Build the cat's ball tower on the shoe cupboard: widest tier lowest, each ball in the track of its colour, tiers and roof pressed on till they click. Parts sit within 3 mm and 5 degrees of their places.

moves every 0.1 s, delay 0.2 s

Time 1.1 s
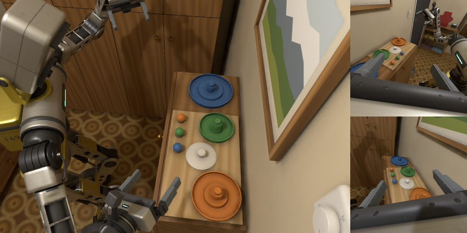C554 R492650306546525585584458467110e433700262 L462639445533534412406510468110e405681499

hold
B501500496
B504500485
B508500470
B512500456
R500500499 L501500499 B515499445
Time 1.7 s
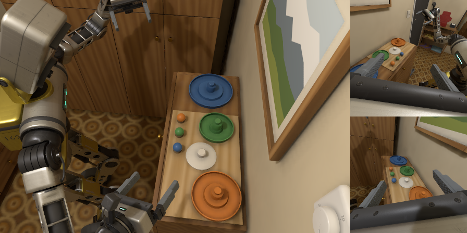C554 R490650300552525582582458462110e429700260 L468639440528534410404510474110e413681498

L501500499 B517499437
B518499431
R500500499 B519499429
B519499431
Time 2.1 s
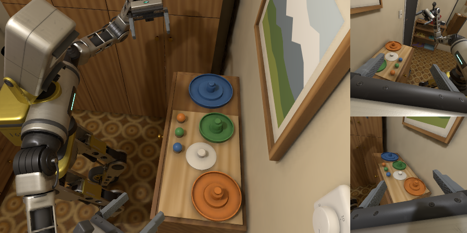C554 R482650283565525572574458448110e414700254 L485639425511534407401510491110e443681491

L500500499 B517499436
B515499444
R499500501 B512499455
L500500501 B508499468
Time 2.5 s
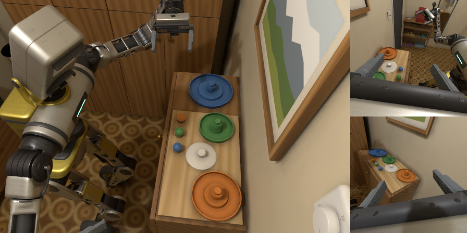C554 R469650266578525558562458434110e397700251 L501639405493534406401510511110e473681478

R501500501 B505500482
L499500502
R501500501 L500500502
hold
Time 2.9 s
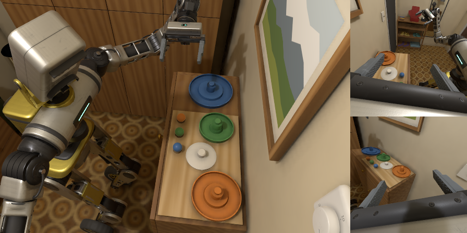C554 R465650261581525552558458430110e392700251 L505639397487534407402510518110e482681472

hold
hold
hold
hold
L500509495504496502494
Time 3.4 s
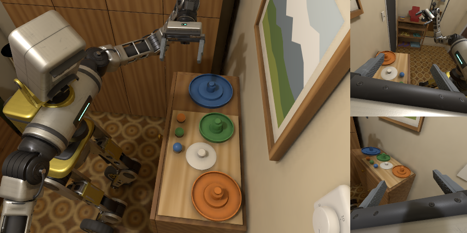C554 R465650262581525553558458431110e392700251 L505639398487534407402510517110e481681473

L500519489507491504485
L500524486509488505500
L499526485511487505492
L499527485511487505500
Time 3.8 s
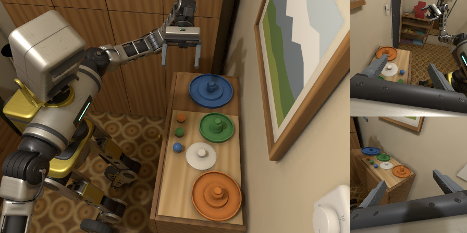C554 R465650261581525553558458431110e392700251 L505646394496542409400504507095e479681475

L499527485511487505492
L499527485511487505500
L499526485511487505492
L498526485510487506500
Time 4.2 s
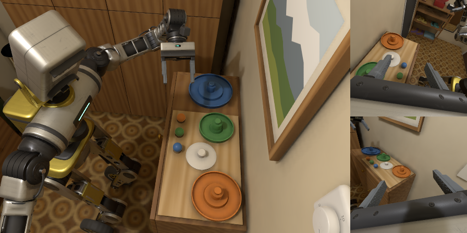C554 R465650261581525553558458431110e392700251 L504658387509557418401497486079e478679476

L498527485510487506493
L498527485511488505500
L498526486511488505500
L497526486511487505500
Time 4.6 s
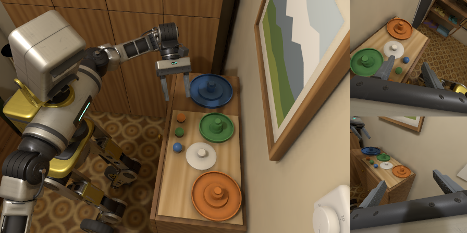C554 R465650262581525553558458431110e392700251 L504670380519570432406492466064e483677472

L497526486511487505500
L497526486511487506500
L497526486511487506500
L497525486511487505500
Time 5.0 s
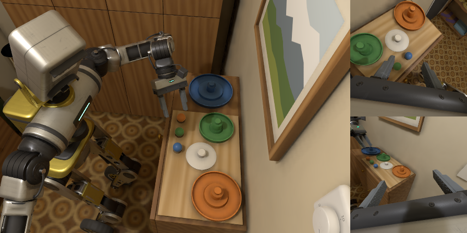C554 R465650261581525552558458431110e392700251 L502683373525584451417492445064e490676462

L497525487511487505500
L497526487511487506500
L498526488510487505500e510492475
L499525489508490504500e507490482
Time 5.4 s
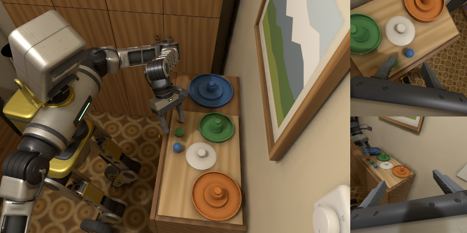C554 R465650261581525552558458431110e392700251 L501693368525592469429496430064e496675449

L500521491506493503500e504493486
L500514495503496502500e502496493
L500508498e500497500
Le500497502
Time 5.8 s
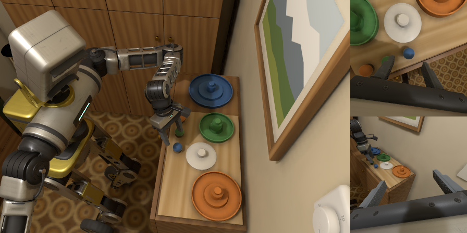C554 R465650261581525552558458431110e392700251 L501702364524595481437500422064e498672443

hold
L500500500
hold
L501501500
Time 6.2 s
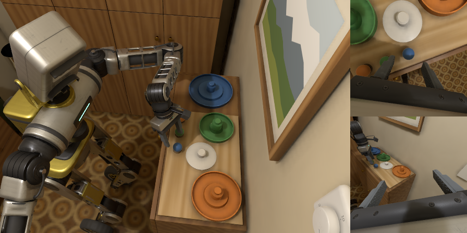C554 R465650261581525553558458431110e392700251 L501703364524595481437500422064e498671443

L503508498
L505516497
L507523495
L507525495
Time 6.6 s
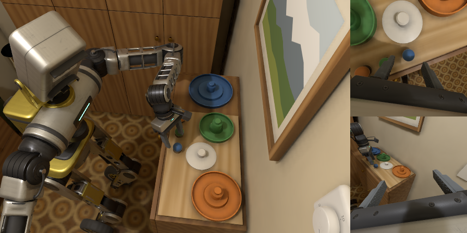C554 R465650261581525553558458431110e392700251 L502706363524595481437500422064e498673443

L505520496
L503512497
L502505499
hold
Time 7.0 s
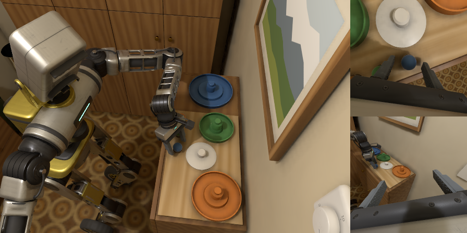C554 R465650261581525553558458431110e392700251 L505715361524595481437500422064e498677442

hold
L499500500500500500460
L499500500500500500460
L500500500500500500460
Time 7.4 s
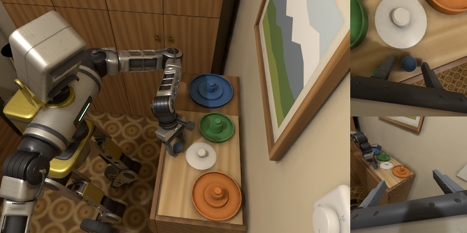C554 R465650261581525553558458431110e392700251 L505715361524595481437500422062e498678443

L500500500500500500465
L500498500
L500489501
L501478505500498500500
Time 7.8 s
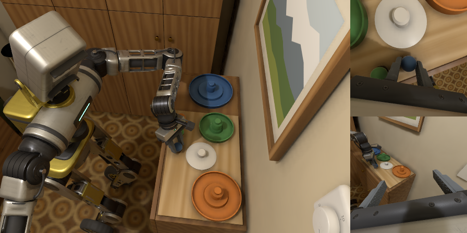C554 R465650261581525553558458431110e392700251 L505715361524595481437500422034e498678443

L505471520500492500500
L509471536500486500500
L511479547500483500500
L512489552501483500500
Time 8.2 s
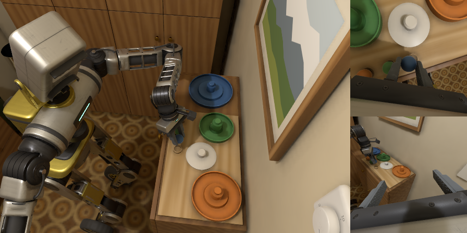C554 R465650261581525553558458431110e392700251 L507704370526595483447499415034e496672448

L513496554501483500500
L513500555501483501500
L513503555500484501500
L513505555500484500500
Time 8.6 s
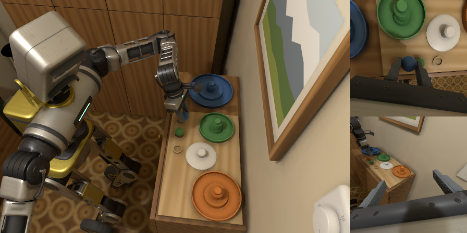C554 R465650261581525553558458431110e392700251 L513701394529595491471500404034e487671467

L512507555501483500500
L512509554501483500500
L512512553500483500500
L511514550500484500500
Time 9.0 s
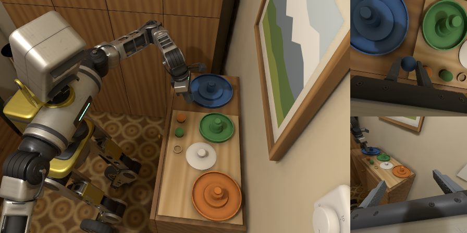C554 R465650261581525553558458431110e392700251 L518704418530595499496500400034e473671482

L509516540501490500500
L506517527501496500500
L503513513
L501507504500499500500
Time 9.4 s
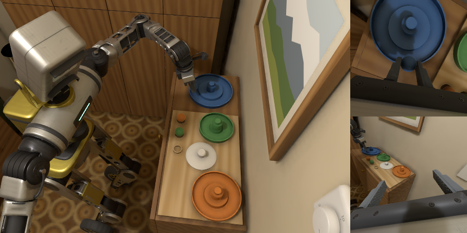C554 R465650261581525553558458431110e392700251 L522711436530595504512500401034e462671490

L500503500
L500501500500500500500
hold
hold
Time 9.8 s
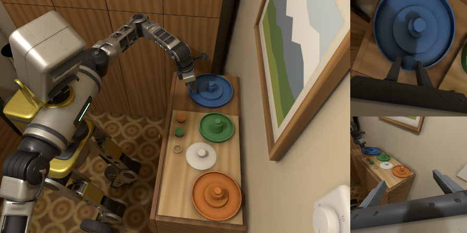C554 R465650261581525553558458431110e392700251 L522713437530595504513500401034e461671490

L499506499
L499511499
L500511500
L500508500500500500511
L500505500
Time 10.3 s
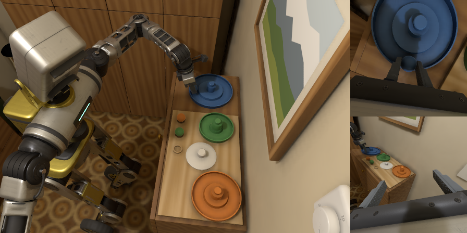C554 R465650261581525553558458431110e392700251 L522716437530595504513500401034e461671491

hold
L500500500
L500498500
L499489500e500493501
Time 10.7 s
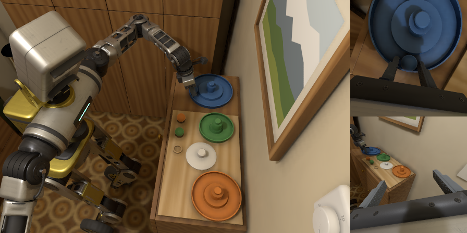C554 R465650261581525553558458431110e392700251 L522718437529595504513500401045e461671491

L499477497500501499523e502493499
L500466488500505499500
L500460478500510499500
L502463467499511499500
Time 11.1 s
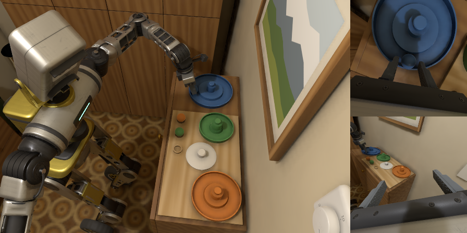C554 R465650262581525553558458431110e392700251 L522711436530595503511500401068e463669490

L504472457499511499500
L505480450500511499500
L505485448500511499500
L505490447500512499500e533495465
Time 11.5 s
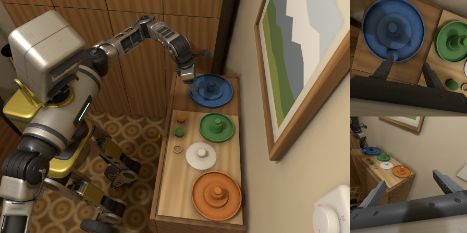C554 R465650262581525552558458431110e392700251 L523695416532595497492499400068e477669479

L506493446499512498500
L506495446499511498500
L505497446499511499500
L505498446499512499500
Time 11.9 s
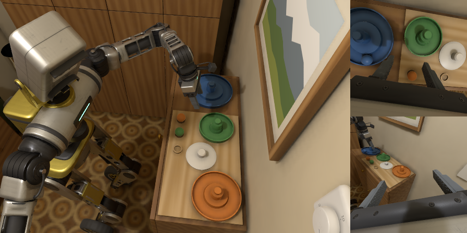C554 R465650261581525552558458431110e392700251 L526692393533594491474499403068e490667463

L506499446499512498500
L506501446499511498500
L506502446499511498500
L506503446499511498500
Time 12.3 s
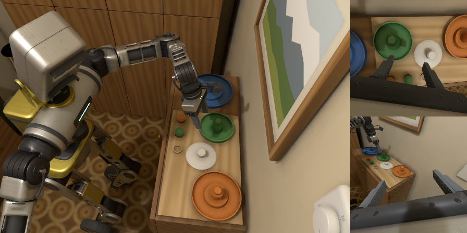C554 R465650261581525552558458431110e392700251 L528691369532593484458499409068e498666443

L506504446499512498500
L507505447499512498500
L507506447499511498500
L507508448499511499500
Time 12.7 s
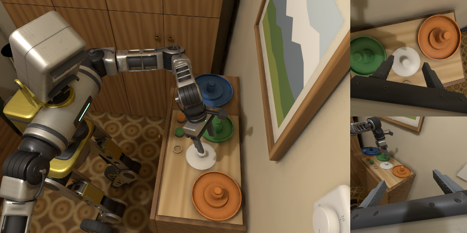C554 R465650261581525552558458431110e392700251 L530693347531593479444500417068e500665424

L507510451499510499500
L507512461499507499500
L506512473
L505510486500501499500
